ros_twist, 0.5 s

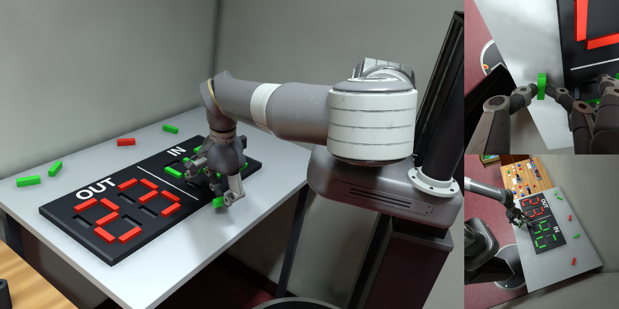R 352 67 865, -6 -17 -98, 81 -58 5, 10, tips 0 -19 175, 30 107 170, 0 15 177, -30 108 170. Camera 154 883 1439, 20 -86 -48, -95 -28 11

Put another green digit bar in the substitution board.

twist: {linear: {x: 0.069, y: -0.117, z: 0.023}, angular: {x: 0.01, y: 0.01, z: -0.65}}
gripper: {position: 0.000}
thumb: {thumb_x: 0.000, thumb_y: 0.000, thumb_z: 0.000}
index: {index_x: 0.000, index_y: -0.010, index_z: 0.006}
middle: {middle_x: 0.000, middle_y: 0.000, middle_z: 0.000}
ring: {ring_x: 0.000, ring_y: -0.012, ring_z: 0.007}
